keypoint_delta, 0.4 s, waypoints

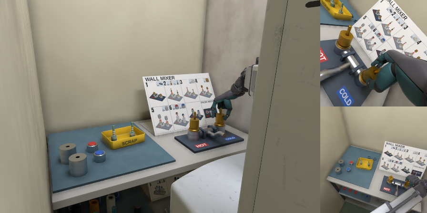R 291 332 996, 0 100 1, -75 -1 66, 38, tips 15 24 122, 23 81 124, 6 73 123, -8 30 76, -18 32 68. Base. Camera 433, 1 28 96, 100 -2 0

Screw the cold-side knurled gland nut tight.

R499500501471499500530500498t502515496i500495500m500490497r500499495l502498494 B500500500
